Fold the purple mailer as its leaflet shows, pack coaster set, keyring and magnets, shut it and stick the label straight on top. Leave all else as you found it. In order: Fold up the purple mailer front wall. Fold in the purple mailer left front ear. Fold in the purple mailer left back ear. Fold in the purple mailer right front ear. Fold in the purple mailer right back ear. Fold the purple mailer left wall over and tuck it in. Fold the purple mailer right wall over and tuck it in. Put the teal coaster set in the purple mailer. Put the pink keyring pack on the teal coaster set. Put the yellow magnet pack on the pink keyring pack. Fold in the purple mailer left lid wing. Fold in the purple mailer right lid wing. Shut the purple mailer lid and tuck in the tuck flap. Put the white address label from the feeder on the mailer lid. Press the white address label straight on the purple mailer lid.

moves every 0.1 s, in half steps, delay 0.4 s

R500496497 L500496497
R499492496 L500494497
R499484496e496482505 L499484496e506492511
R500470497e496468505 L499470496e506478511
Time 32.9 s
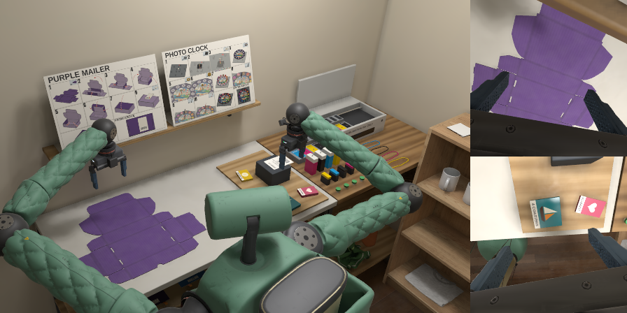C534 R573768643500600500573500568110e672768588 L399773613500600500573500568110e356732494

R500456497e496460508 L499456496e506468511
R499450496e493460510 L500452497e507466512
R499454496e494460509 L500456497e505466514
R500458497e496456505 L500456497e505466514
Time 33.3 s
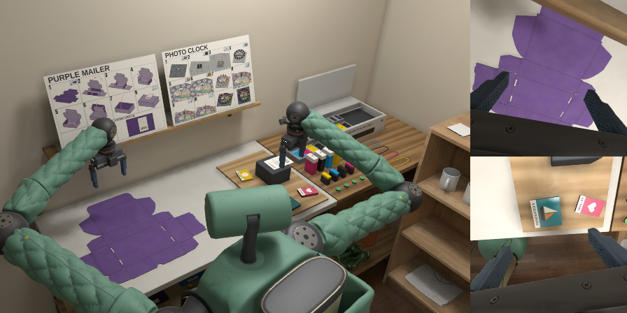C534 R573765643500600500573500568110e672765588 L399770613500600500573500568110e356729494

R500454497e496452505 L500454497e507462512
R500454497e495456506 L500456497e507464512
R500458497e495458506 L499458496e504468512
R500454497e495452506 L499454496e504462512
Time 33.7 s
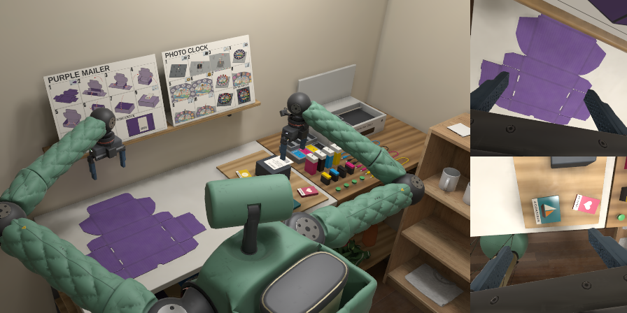C534 R573756643500600500573500568110e672757588 L399760613500600500573500568110e356721494

R499454496e496450505 L500454497e507462512
R499456496e495456506 L500456497e507466512
R499460496e495460506 L500460497e505468514
R500456497e495454506 L500456497e505464514
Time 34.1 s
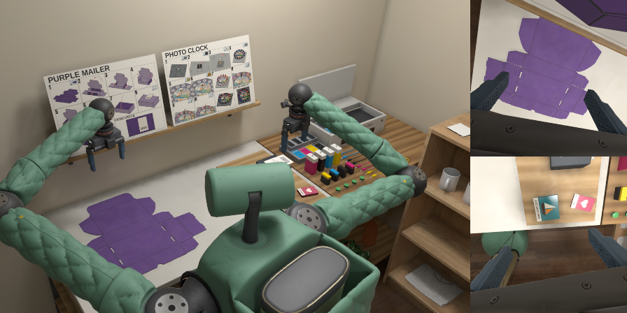C534 R573746643500600500573500568110e672748589 L399751613500600500573500568110e356711494

R500452497e496450505 L500454497e507460512
R499456496e496454505 L499458496e506464511
R499468496e498458501 L499468496e504470512
R500482497e498470501 L499482496e505484514
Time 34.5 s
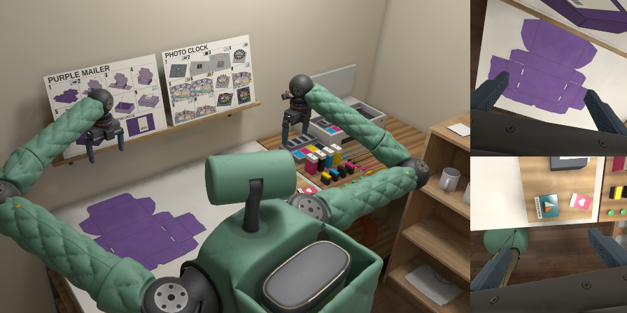C534 R573738643500600500573500568110e672739589 L399742613500600500573500568110e356702494

hold
hold
hold
hold
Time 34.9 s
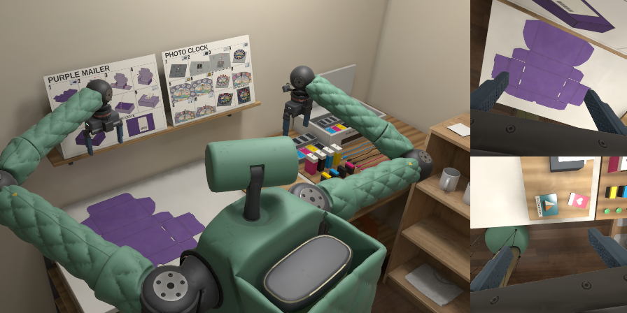C534 R573731643500600500573500568110e672731588 L399736613500600500573500568110e356695494

hold
B497498498
B488492494
B477484488
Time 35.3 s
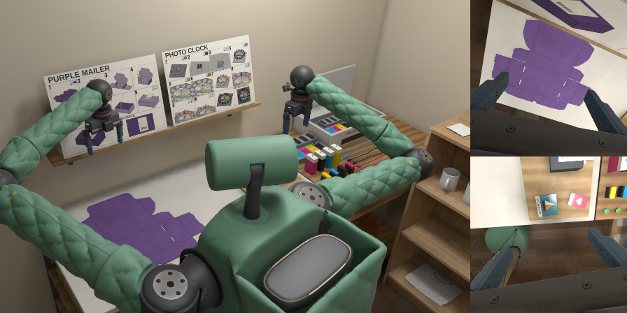C534 R573731644500600500573500568110e672731588 L399736613500600500573500568110e356695494

B466477483
B458473479
L506494495 B451468475
B450467474
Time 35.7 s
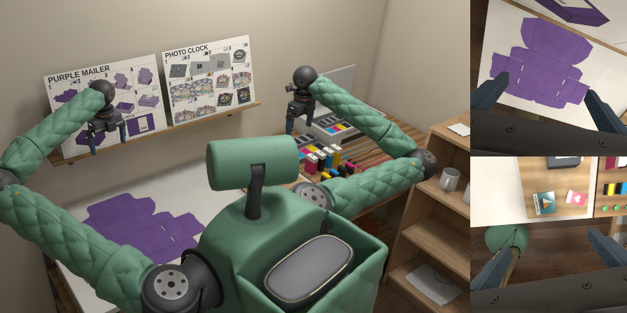C534 R581731641501600500574500567110e682731583 L407737614501600500574500567110e363695496

B452468474
B455471476
B461475479
B471480484
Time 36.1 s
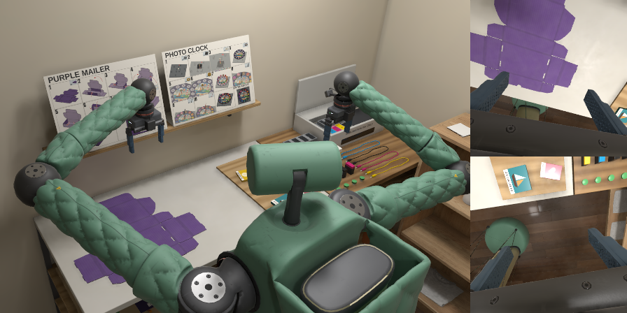C534 R621731630499600500579501561110e713731565 L445735616499600500579500561110e389695502

B482487490
hold
hold
hold
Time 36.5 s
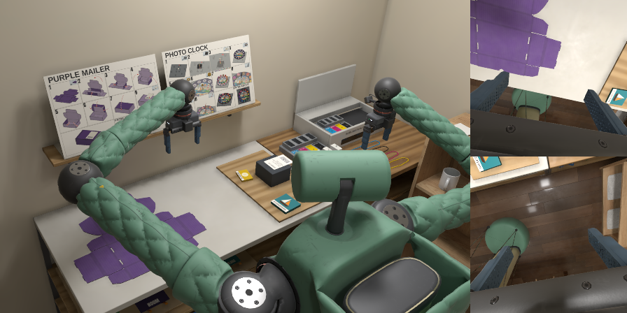C534 R649731620500600500583500556110e738730551 L473736616500600500582500557110e411696505

hold
hold
hold
hold
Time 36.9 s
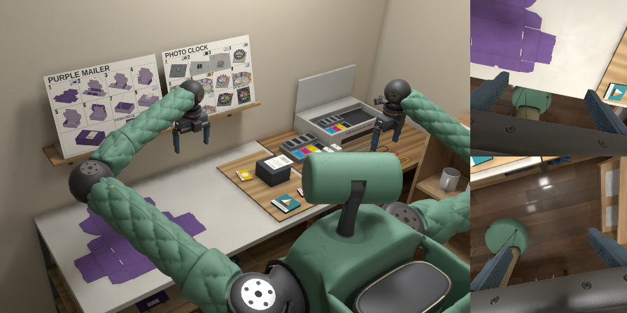C534 R650731619500600500583500556110e741730549 L474737617500600500583500556110e414696505

hold
hold
R496496498 L480532453500528500486
L465564406500556500471
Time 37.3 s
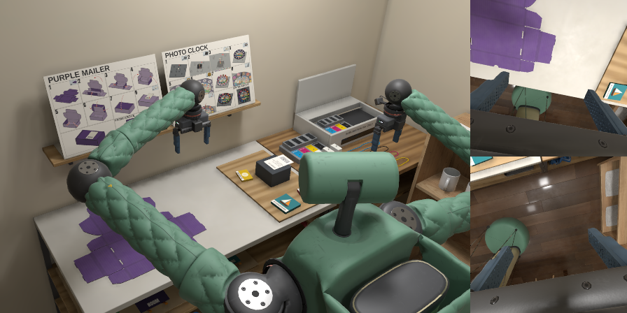C534 R653731619500600500583500556110e741731548 L476735616500600500583500556110e414695506

L456578385502568499500e435554416
L459574388502568499465
L460574393500566500500
L460580393497566500486
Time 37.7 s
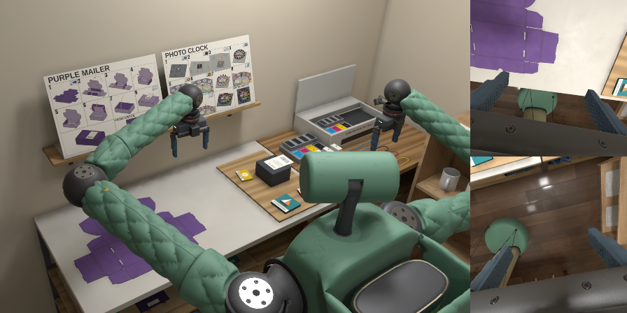C534 R652732619500600500583500556110e741731549 L471743607500600500592501538102e407700497

L459578396497566500500
L457578392500566500485e461544402
R499496496e498494507 L460576393500566500500e466538401
L458576391500566500488e471540402
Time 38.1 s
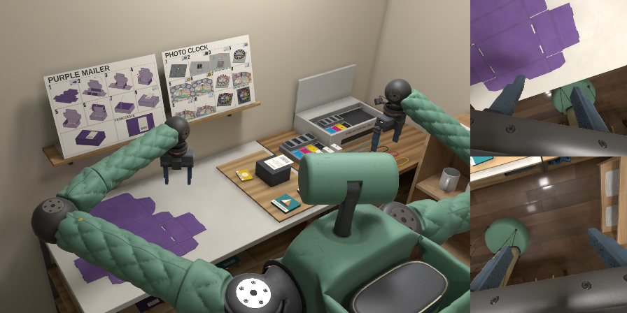C534 R652731619500600500583500556110e741731548 L462760584500600501599500488053e394711477

L463580400499562498500e480538410
L466590411499556498496
L475602434500542500500
L484604462500524500500
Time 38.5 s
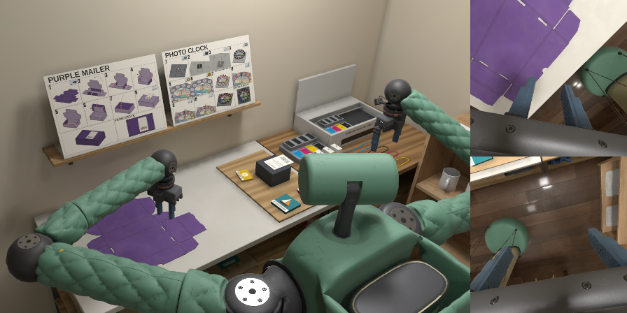C534 R652731619500600500583500556110e741731548 L453778561500600501581500441026e386720453

L493602480498512501500e502542496
L497584492e503532508
L499548496
hold
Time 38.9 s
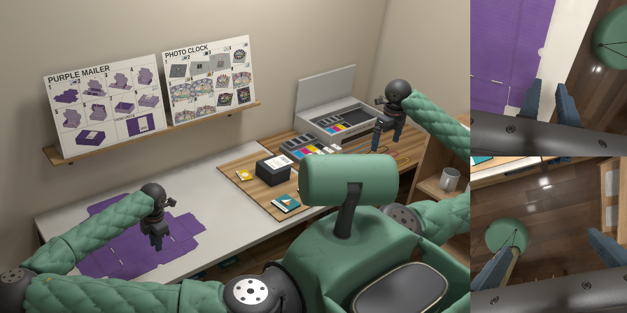C534 R652731619500600500583500556110e741731548 L448800546501600500558500419022e384730438

L500496497
hold
hold
hold
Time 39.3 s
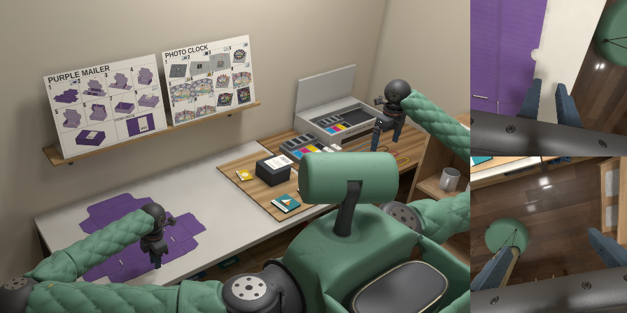C534 R652731619500600500583500556110e741731548 L447812545500600500557500418022e384735438

L500496497
hold
hold
hold
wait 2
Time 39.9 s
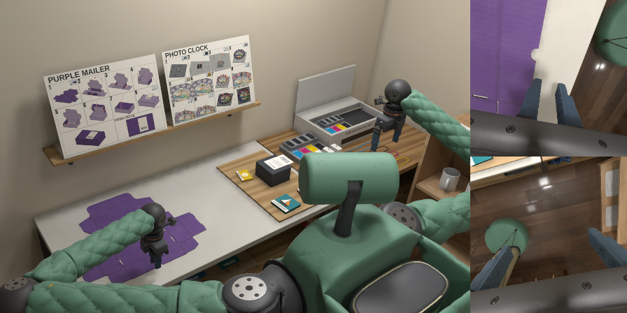C534 R652731619500600500583500556110e741731548 L447812545500600500557500418022e384735438

R498498497
R499500498
R499500498500502503500
R500502497e494508509
R500504497e496508508
R499504498500502503500
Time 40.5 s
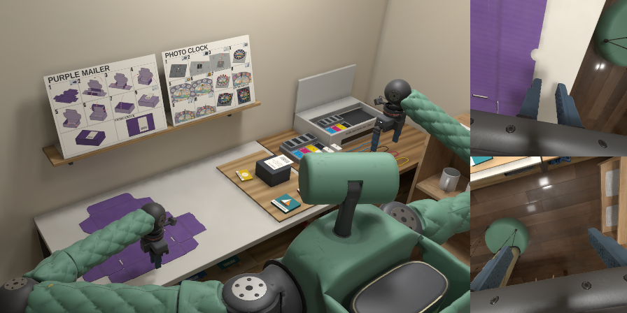C534 R652732619500600500583500556110e741731548 L447812545500600500557500418022e384734438

R497504500498502504500 L499496498
R499508498498502504500
R497508500500502503500e494508509
R498508501498502504500e494514509
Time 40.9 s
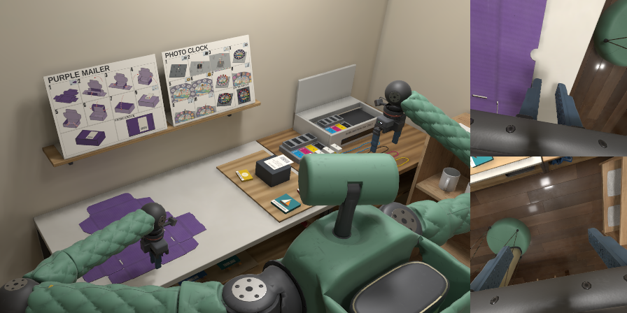C534 R652733619498600499584502555110e741732548 L447811546500600500557500418022e384735438

R497510502499502506500
R497512502499504506500
R496514501498504507500e495508506
R494514502498504507500e496514505
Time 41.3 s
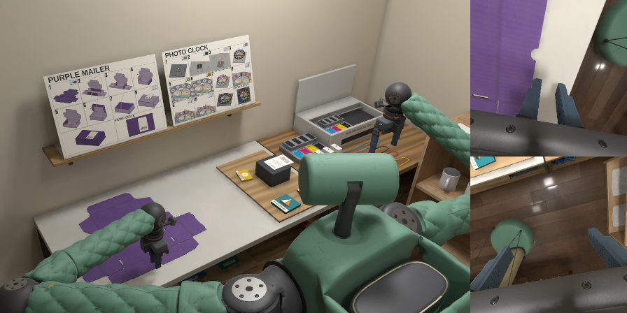C534 R651736620495600498584506553110e741735548 L447812545500600500557500418022e384735438

R494516502498504507500e495512506
R494518502498504507500e495512506
R491518502498502507500e495514506
R491518502498502507500e493514508
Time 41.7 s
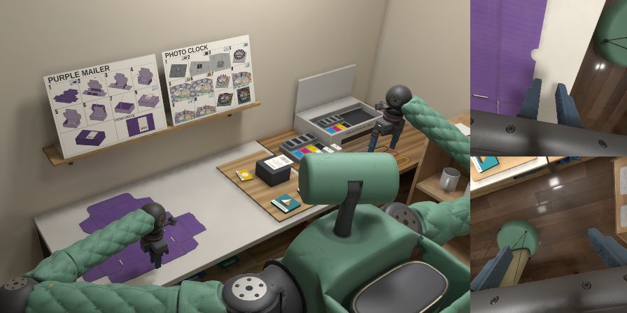C534 R651739621490599496585510551110e741738547 L447812545500600500557500418022e384735438

R490520503496504508500e495514506
R490522503497506510500e495516504
R488522504497504510500e495518504
R486524505496504508500e493520508
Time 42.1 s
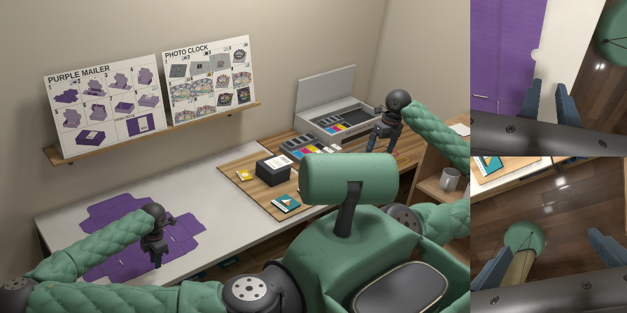C534 R649744623485599494586516549110e740742546 L447811546500600500557500418022e384734438

R484526505494504509500e490520513
R481526504496504511500e490522510
R479526506496504511500e490520510
R478526504496504511500e490520510
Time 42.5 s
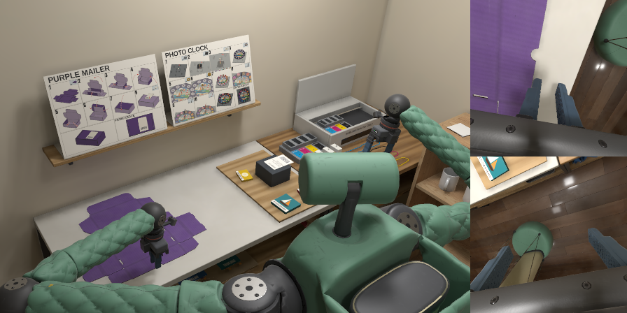C534 R646750624478597492586523545110e739747546 L447812545500600500557500418022e384734438

R475528504496504511500e490522510
R474528505496504511500e487524512
R472528506496504511500e485524514
R468528507494504512500e487526512
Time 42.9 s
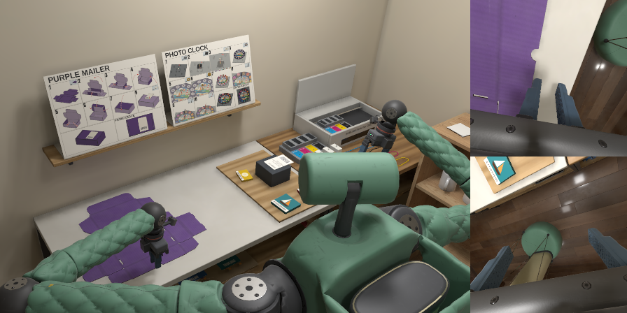C534 R642757626470595489585532541110e738753547 L447812546500600500557500418022e384735438

R465528504494504512500e483522518
R462528503494504512500e484526515
R458530504494504512500e480528517
R456528505494502512500e478524521
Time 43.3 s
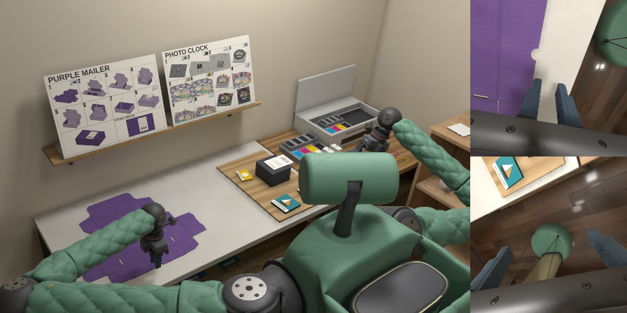C534 R636764628462591486583541537110e735760548 L447812546500600500557500418022e384735438

R454528505494502512500e478526521
R451526504494502512500e477526522
R448526504494502512500e474526525
R447520502496502511500e475522526
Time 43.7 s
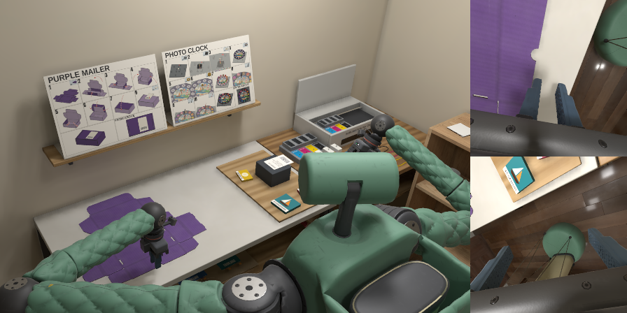C534 R627771630454587482580550533110e731767551 L447812546500600500557500418022e384734438

R444518502496500511500e472522529
R444514505496500511500e468522531
R445508506496500511500e467522532
R442506506498500511500e465522534
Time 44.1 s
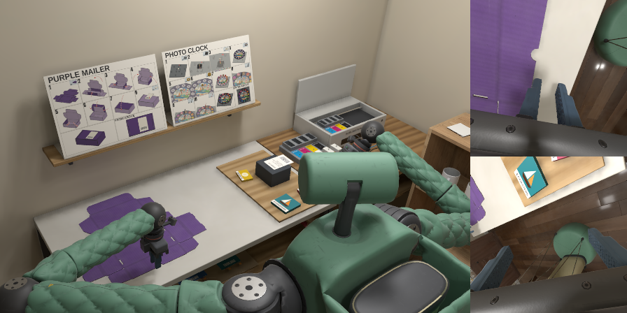C534 R615777631446582479576558529110e726774555 L447812546500600500557500418022e384735438

R442500506500500510500e464520535
R442494506500498510500e462518536
R443490508502498509500e460516537
R443488508502498509500
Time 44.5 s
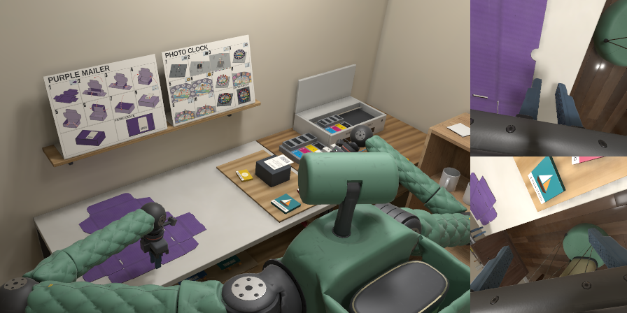C534 R603780633440576476571565528110e719780561 L447812546500600500557500418022e384735438

R442484506502498509500
R440482507502498509500
R440480507503498508500
R438478504503496508500e454508542
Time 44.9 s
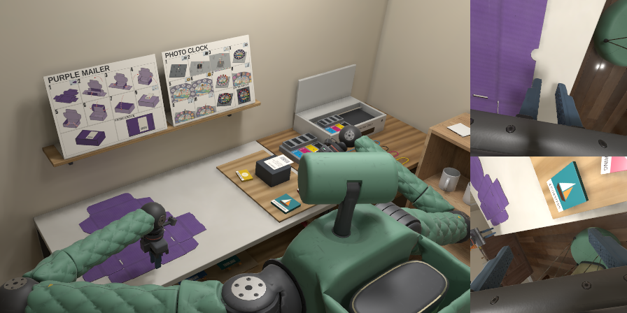C534 R590779636435572476566569529110e712783567 L447812546500600500557500418022e384734438

R438476504503496508500e454504542
R440476503503496508500e453506540
R438476501503496508500e451504542
R436474501503496508500e450502543
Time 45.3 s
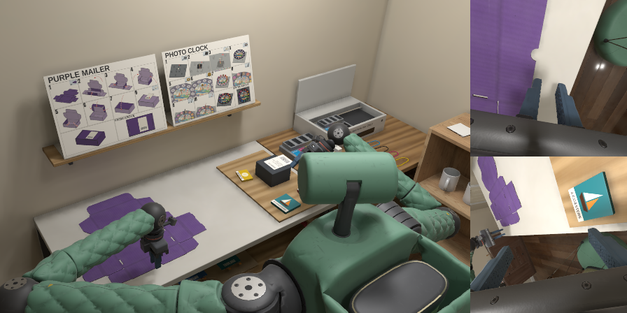C534 R577776638432569475561572532110e704785575 L447812546500600500557500418022e384734438

R432474499502496506500e447500542
R431476494502496506500e446500541
R426480491500496507500e443500540
R423484488e443500540
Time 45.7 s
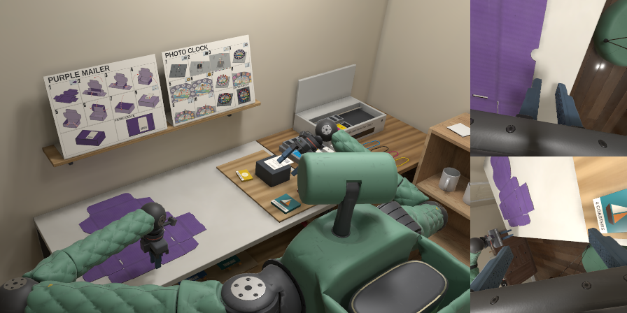C534 R563771639429566474556575535110e695784584 L447812546500600500557500418022e384735438

R421488484498498504500e440498540
R418492481498496504500e439496538
R414494475495496504500e434494539
R413496470494496502500e434492539
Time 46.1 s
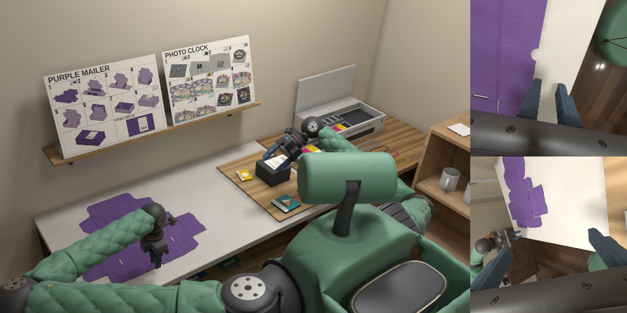C534 R547768638428563472553577537110e685783592 L447812546500600500557500418022e384735438

R414498469496496501500e435490536
R417500470e435490534
R418500467497498500500e435486534
R421500464496496501500e435484534
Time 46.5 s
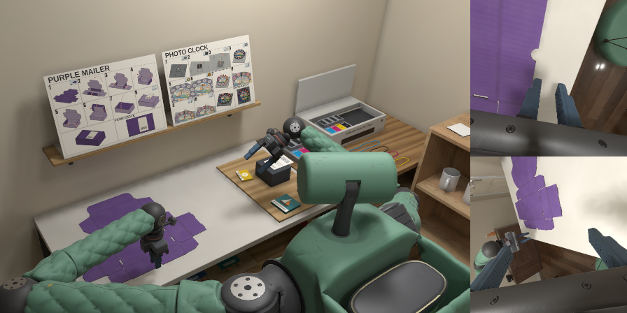C534 R528767633427561467550579536110e673780600 L447812546500600500557500418022e384734438

R426498465497496500500e438480531
R428500464499498498500e440478530
R431500464499498498500e439476528
R435502466499496498500e440474527
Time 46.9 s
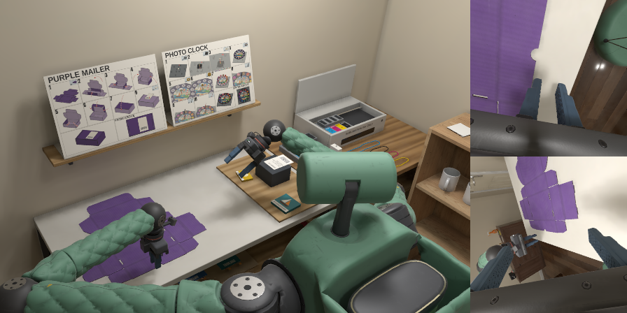C534 R510768627429560464549580535110e662776607 L447812545500600500557500418022e384734438

R438500467500498497500e442472526
R442502466502498496500e444470525
R448502467500498497500e444470522
R449502468500498497500e446468521
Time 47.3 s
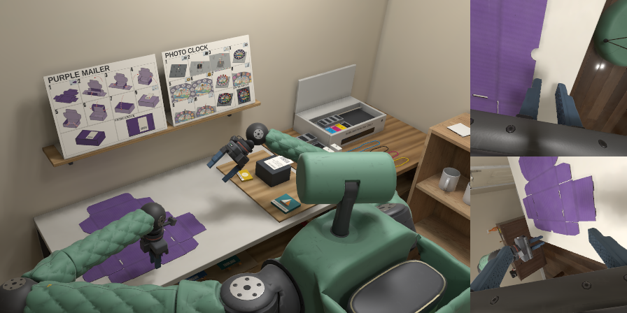C534 R494769620430560461549580535110e651770613 L447812545500600500557500418022e384734438

R454504472502498496500e449468518
R458504474502500496500e450468517
R464504475502500496500e454468515
R465504476504500495500e455470514
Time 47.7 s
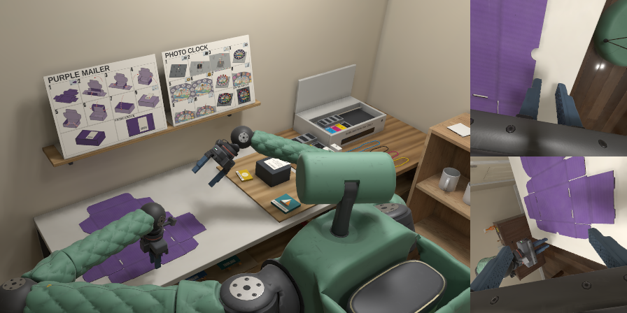C534 R482770613433563460551578536110e641762618 L447812545500600500557500418022e384734438

R466506478504500495500e454470512
R470508480504500495500e458470511
R475506484e460468510
R476506485503500498500e463472508
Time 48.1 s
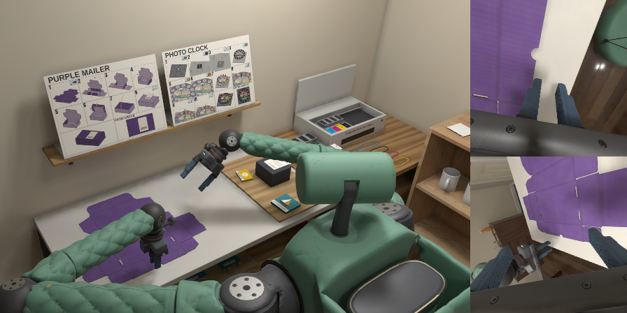C534 R472772608435566461554575538110e633754622 L447812545500600500557500418022e384734438

R480504487505500496500e465474506
R482504489504500495500e465472506
R483506490504500495500e466474505
R484506492505500496500e468476504
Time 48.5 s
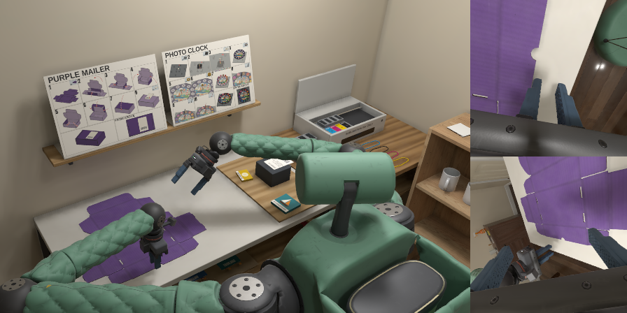C534 R466774605437568463556573539110e627747624 L447812545500600500557500418022e384734438

R487504492505502496500e472478503
R491504494503502498500e472476503
R492504496503502498500e477480502
R493504498503502498500e478486501
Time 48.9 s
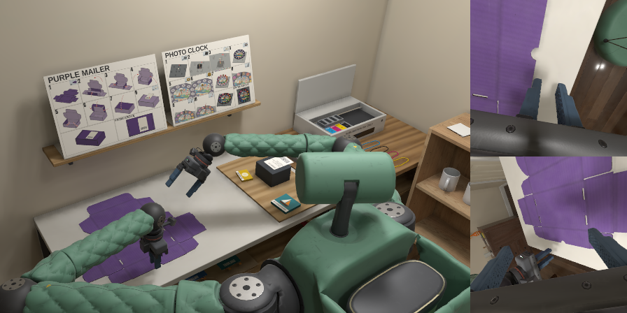C534 R461776603440572465559570542110e621739625 L447812545500600500557500418022e384734438

R493502498503500498500e476486501
R496502498503500498500e476486501
R496502498e480492500
R497502500502500499500e480492500
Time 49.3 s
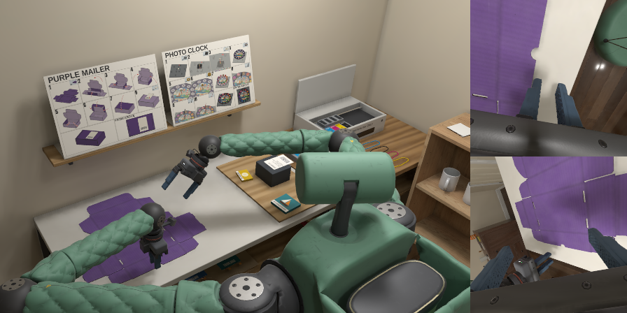C534 R459778602441574468561567542110e618733626 L447812545500600500557500418022e384734438

R500500500503502498500
R500498500
R499498498
hold
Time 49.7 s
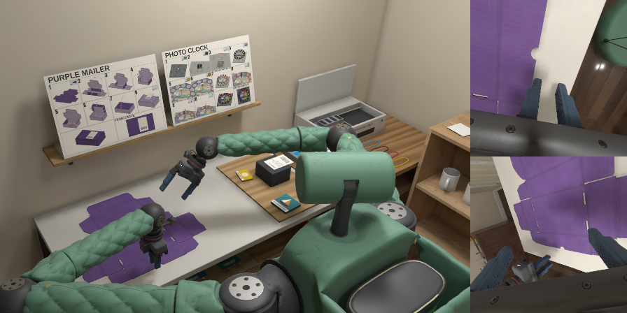C534 R457779602442575469562566543110e616729626 L447812545500600500557500418022e384734438

R502500499e487500500
Re487500500
R503496498502500499500
hold
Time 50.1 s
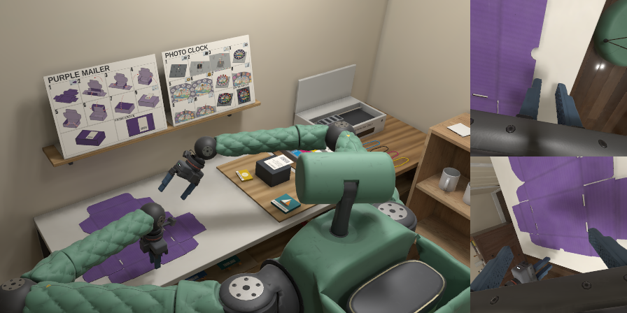C534 R457779602442576470563565544110e615728626 L447812545500600500557500418022e384734438

hold
hold
hold
hold
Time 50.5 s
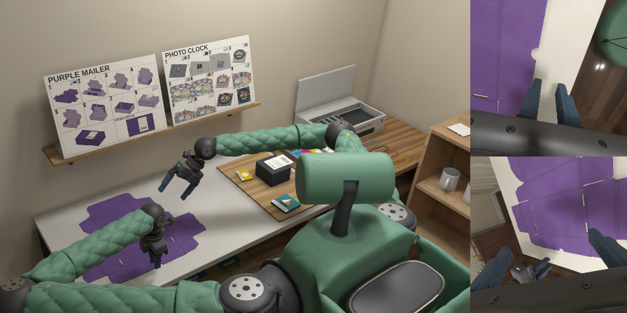C534 R456779602443577471563564544110e614726626 L447812545500600500557500418022e384734438

R504496499
R507494500
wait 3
R468508487499494478500
R432516473496490455500
